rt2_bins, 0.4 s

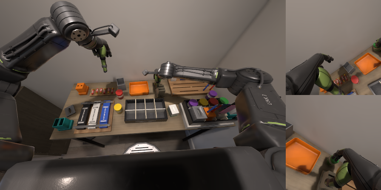R 544 -127 118, 2 1 -100, 100 -4 2, 66, tips 15 6 124, 24 87 126, 6 87 126, -10 40 66, -21 39 60. L 502 147 326, 0 0 -100, -100 0 0, 96, tips 15 12 123, 23 -106 124, 6 -106 125, -10 -40 67, -21 -39 59. Base. Head -3 56. Camera 95 -4 621, 56 -3 -83, -6 -100 0

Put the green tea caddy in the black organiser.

0 157 116 132 129 129 69 79 128 128 128 128 128 128 128 128 128 128 128 128 128 128 128 128 128 128 128 128 128 0 128 128 128 128 128 128 128 128 128 128 128 128 128 128 128 128 128 128 128 128
